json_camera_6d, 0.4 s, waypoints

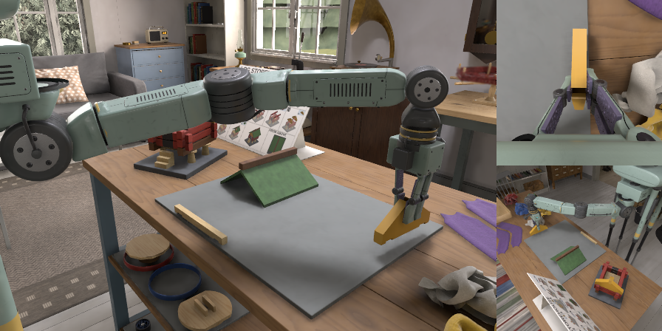R 315 88 774, 0 93 37, 57 30 -77, 19. Base. Camera 1253, 0 -93 -37
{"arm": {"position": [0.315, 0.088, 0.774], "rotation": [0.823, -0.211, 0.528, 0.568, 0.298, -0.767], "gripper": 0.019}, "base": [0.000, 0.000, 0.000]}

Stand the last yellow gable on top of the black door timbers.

{"arm": {"position": [0.315, 0.072, 0.767], "rotation": [0.827, -0.207, 0.523, 0.562, 0.305, -0.769], "gripper": 0.009}, "base": [0.000, 0.000, 0.000]}
